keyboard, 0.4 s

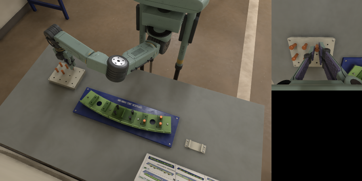R -412 887 688, 0 100 0, 94 0 -35, 12. Base. Camera 1823, -3 87 50, 100 3 0

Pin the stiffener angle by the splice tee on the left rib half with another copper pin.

> d43 r52 s33 q1 x4
